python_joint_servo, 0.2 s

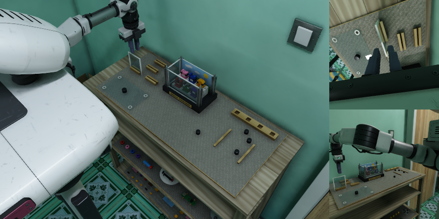R joints -75 108 97 76 -109 -88 -85, 720 362 149, 0 -1 -100, 100 -7 0, 18. Torso joints 607. Base. Camera 65 -507 946, 45 48 -75, 70 -72 -4
arm.servo_j([-1.317, 1.881, 1.691, 1.325, -1.908, -1.531, -1.482])
arm.gripper.move(0.018)
torso.move(0.607)
base.move(0.000, 0.000, 0.000)

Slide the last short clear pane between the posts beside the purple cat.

arm.servo_j([-1.327, 1.867, 1.704, 1.330, -1.888, -1.512, -1.534])
